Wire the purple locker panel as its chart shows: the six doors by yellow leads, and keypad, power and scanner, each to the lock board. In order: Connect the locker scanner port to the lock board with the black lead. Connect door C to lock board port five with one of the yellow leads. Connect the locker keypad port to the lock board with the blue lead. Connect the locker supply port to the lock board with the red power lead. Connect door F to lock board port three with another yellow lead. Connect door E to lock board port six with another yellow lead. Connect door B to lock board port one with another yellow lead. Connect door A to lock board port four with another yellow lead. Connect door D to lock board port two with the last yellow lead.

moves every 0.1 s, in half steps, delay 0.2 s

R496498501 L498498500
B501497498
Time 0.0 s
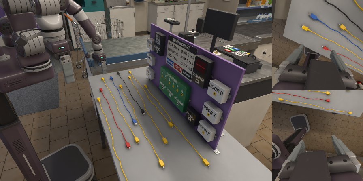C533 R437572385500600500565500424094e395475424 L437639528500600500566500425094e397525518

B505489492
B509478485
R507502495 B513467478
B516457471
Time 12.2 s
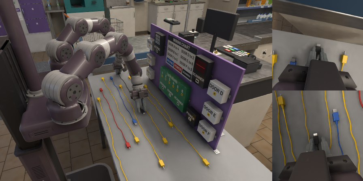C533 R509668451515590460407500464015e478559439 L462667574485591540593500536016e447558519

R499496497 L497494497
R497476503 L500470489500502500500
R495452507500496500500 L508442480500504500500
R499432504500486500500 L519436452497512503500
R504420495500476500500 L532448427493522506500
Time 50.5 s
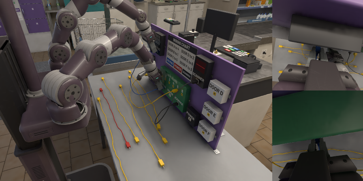C533 R538648484539591515536500407015e484550434 L528596511540590516537500407016e447514478

R504500500 L497500497500500500511
R506500500 L497500497
R508500501
R512500503
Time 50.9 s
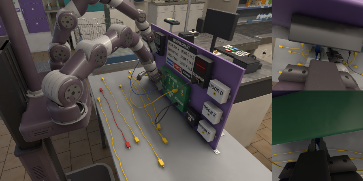C533 R538648484539591515536500407015e484550434 L528596510540590516537500407027e447514478

R516500504
R521500506
R526500510
R532500513
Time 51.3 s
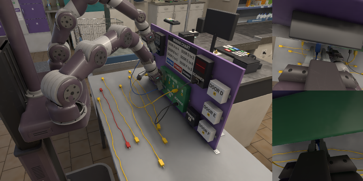C533 R538648484538591514536500407015e484551434 L527596510540590516537500407027e447514478

R533500513
R532500513
R524500510
R515500506
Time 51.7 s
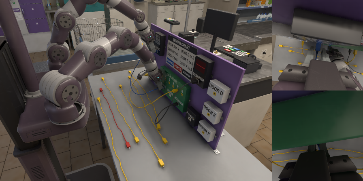C533 R538648484536592513536499407015e485553434 L526595510540590516537500407027e447514478

R507500503 L508502501
R502500501
R501500498
hold
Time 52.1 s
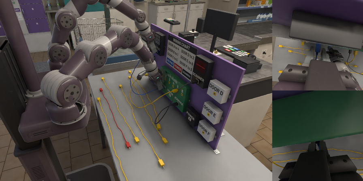C533 R538648484538591514536499407015e484551434 L528596510540590516537500407027e447514478

hold
hold
hold
R501500498501500498511
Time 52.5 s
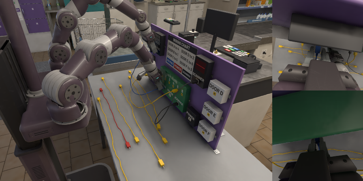C533 R538648484539591515536500407015e484550434 L528596510540590516537500407027e447514478

R494496498501500498518 L497494497500500500507
R481474493 L484474491
R469450485502500501500 L468450487499498497500
R456438480510506508500 L457438483496492490500
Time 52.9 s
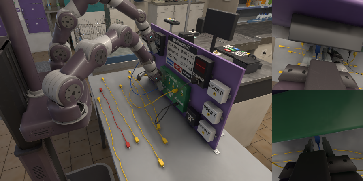C533 R538648484539591515536500407033e483550434 L528595510539591516537500407034e447513478

R450440474517516516500 L452444481490482483500
R453460457518522520500 L446478485487474484500
R457482442514526523500 L439514491482472491500
R462500433511528522500 L438538494481470494500
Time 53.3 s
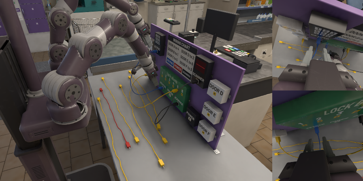C533 R529636480534592520529510405033e479537429 L519584507546587515544492411034e436506474

R465508432509528521500 L439546497482468497500
R463512431509530521500 L439550497484468498500
R465510432508532518500 L439550497486468498500
R468512429507534516500 L439548497485466500500
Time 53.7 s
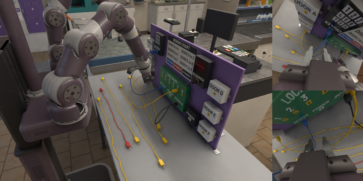C533 R521636466524594522507521402033e478528421 L506592507547587514563479425034e427504473

R468512429506534513500 L439548497487466501500
R470512430504534512500e506482481 L441550498488466502500e497504501
R470512430500534511500 L438552499488466502500
R473512429499536508500 L438550499490466503500
